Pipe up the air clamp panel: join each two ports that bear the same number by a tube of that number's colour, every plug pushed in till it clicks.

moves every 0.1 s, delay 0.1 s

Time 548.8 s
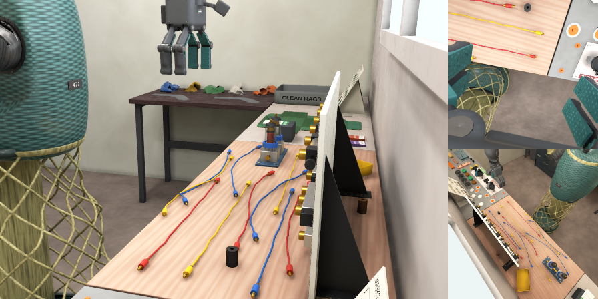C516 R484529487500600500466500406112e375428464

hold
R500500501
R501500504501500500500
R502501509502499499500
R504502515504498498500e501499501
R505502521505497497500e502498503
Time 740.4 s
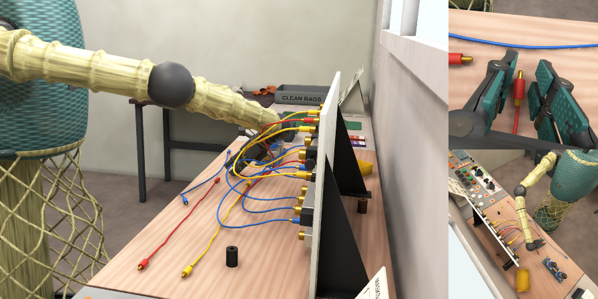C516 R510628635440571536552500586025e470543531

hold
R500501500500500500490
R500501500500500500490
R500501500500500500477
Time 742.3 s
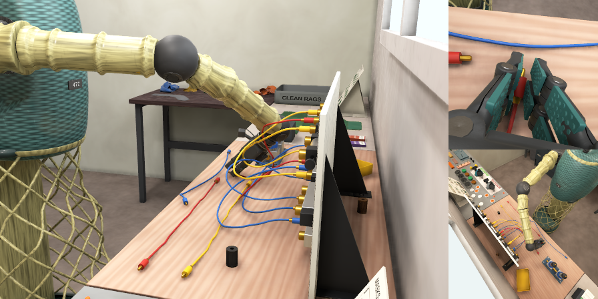C516 R511629635440571537552500585013e472526541

Re500476524
R500496500e500481517
R500484500e499485498
R500472500500503500500
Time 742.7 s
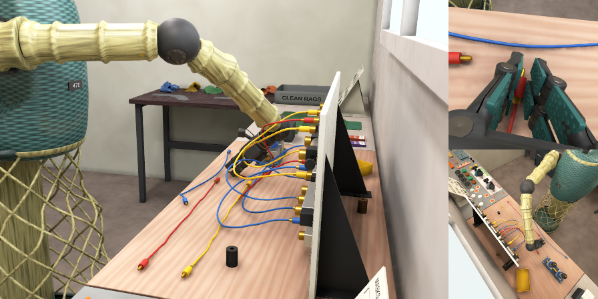C516 R511628635440571537552500585013e472516550

R500467499500509500500
R501468500500514500500
R501473500500518500500
R501478500500519500500
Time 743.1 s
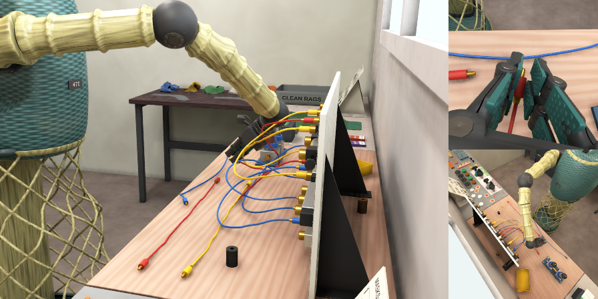C516 R511615635445572543562500578013e471505542

R501479499500519500500
R501479499500519500500
R502479500500519500500
R502479500500519500500
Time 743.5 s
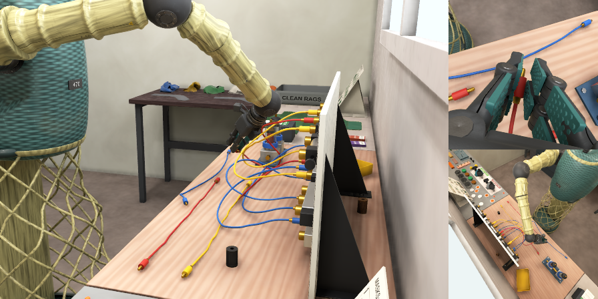C516 R511606635460572557582500557013e468493531

R502479500500519499500
R502479500500519499500
R503479499500519500500
R503479499500518500500
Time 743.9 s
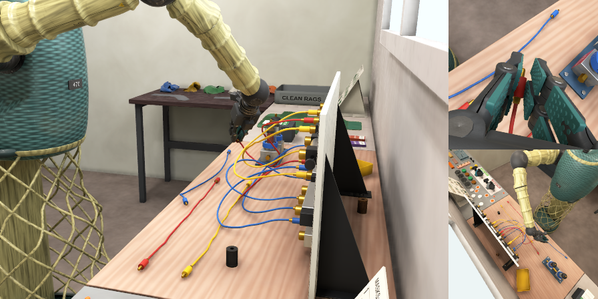C516 R512597635479573566595500530013e464481524

R504480498500518500500
R505481498499519500500
R507481497499519500500
R509483495499519500500
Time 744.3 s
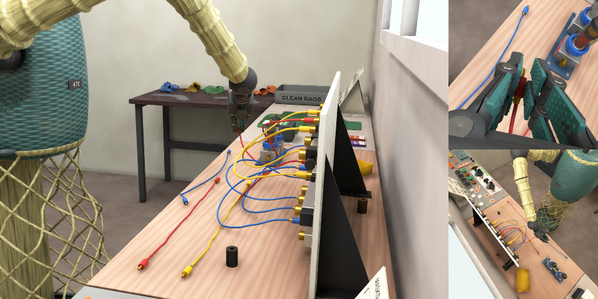C516 R514588634499573568600500502013e458469521

R511486492500519500500
R513488490500519500500
R515491489500519500500
R515495489499519500500
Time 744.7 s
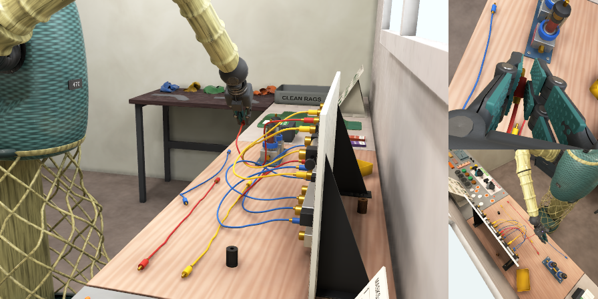C516 R519581631519573566596500473013e454459522

R516498489499519500500
R516500489499518500500
R516502488499519500500
R516504487499519500500
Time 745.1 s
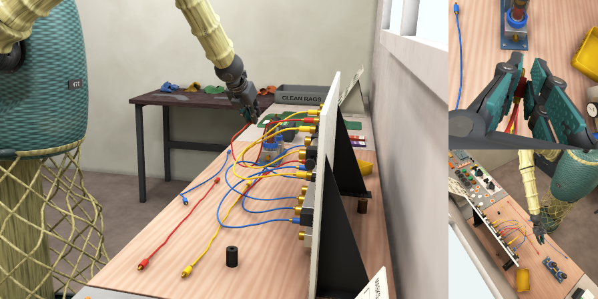C516 R526580626535574558586500449013e451453526

R516504488500519500500e498495516
R516504488500519500500e499496517
R516505488499519501500e500495521
R516505488499519501500e500495525
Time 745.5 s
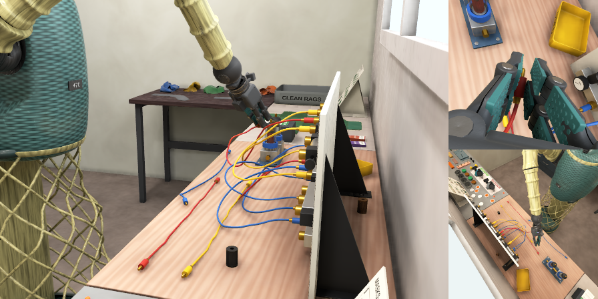C516 R534582620551574544565500424013e450451533

R515506489499519500500e499495529
R515505489499519500500
R516505489499519500500
R517505489500519500500e502502525
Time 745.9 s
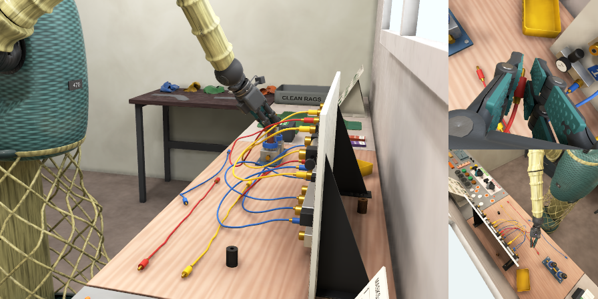C516 R541584615561575527541500409013e450449545

R516505489500519500500e506509511
R517505488499519501500e509514502
R517505489500519501500e512520493
R517505491500519500500e515526486
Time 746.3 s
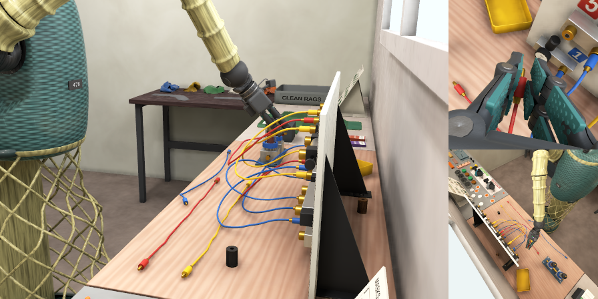C516 R548586609565575508513500401013e453452551

R518505492500519500500e517531482
R520505492500519500500e518536481
R524505491500517500500e518539482
R526505490500512500500e513531492
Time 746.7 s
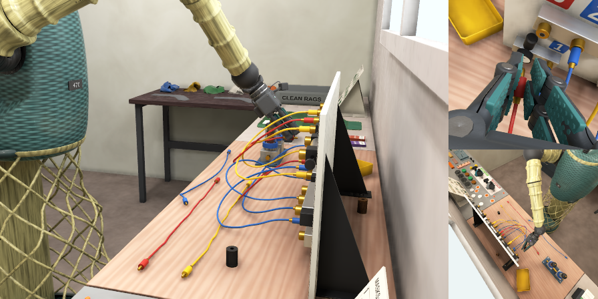C516 R556589606564576489483500401013e460465544

R524503492500506500500e508519500
R517500496
R508499498
hold
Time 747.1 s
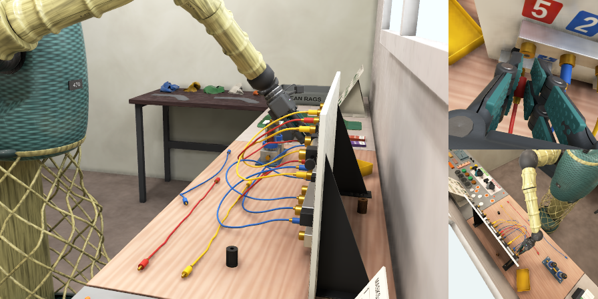C516 R567590602562576482472500404013e464475542

R500499500500500499500
hold
hold
R502499500
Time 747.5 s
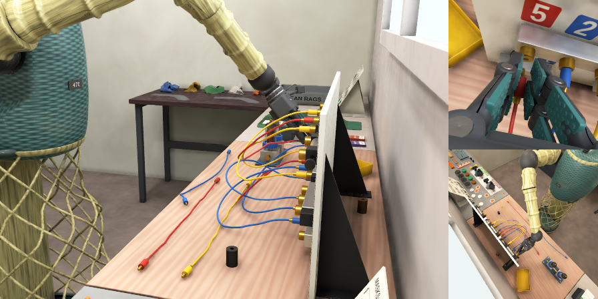C516 R567590602563576482472500404013e464475542

R503499499
R504499499
R504499499
R505499499
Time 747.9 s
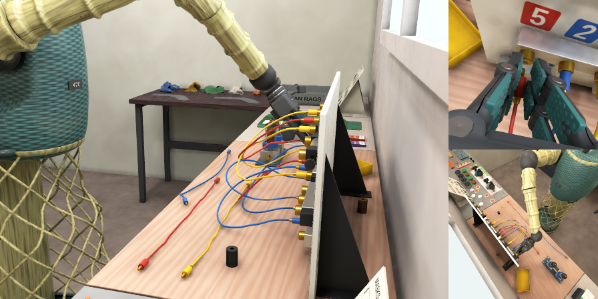C516 R568590602563576482472500404013e464476542

R506500499
R506500498
R507500498
R508500498
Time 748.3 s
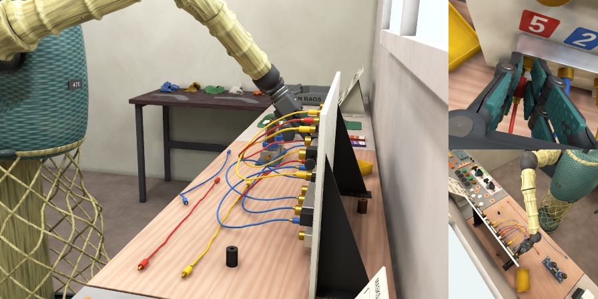C516 R571590601562576482472500404013e465477542

R510500498
R512500497
R513500497
R516500496500500498500
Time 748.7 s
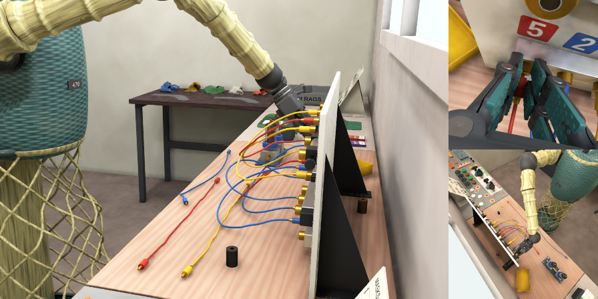C516 R572590601561577481472499404013e465479542

R518500496
hold
hold
hold
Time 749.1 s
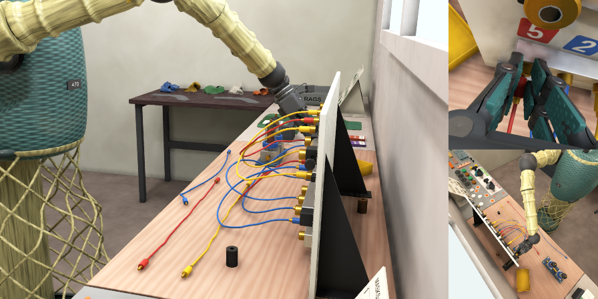C516 R573589600559579481471499404013e465480542

R516500496
R516500496
R518500495
R519500495
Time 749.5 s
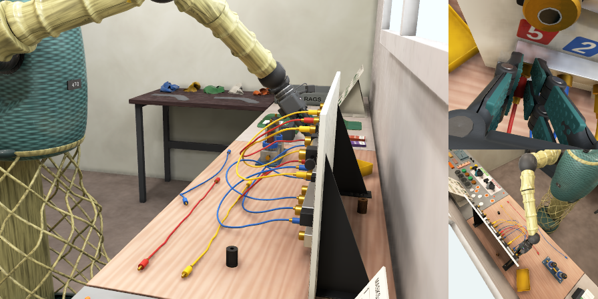C516 R573589600559578482472499404013e466480542

R519500495
hold
hold
hold
R512501497
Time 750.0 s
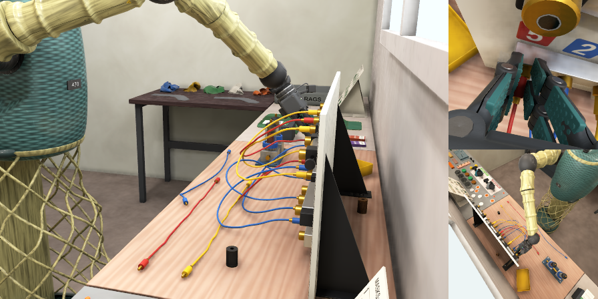C516 R574589600559579482472499404013e466481542

R506501499
R501501500
R499501501
R498501501
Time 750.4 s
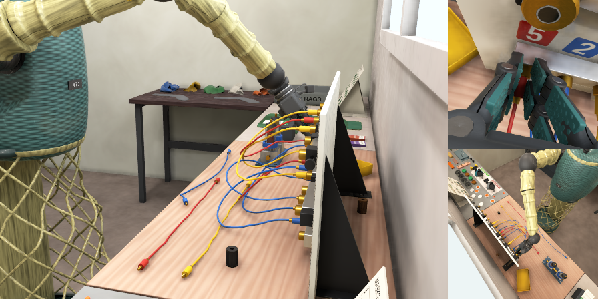C516 R573590600562577481472500404013e465479542

hold
hold
R500500500500500500500
hold
hold
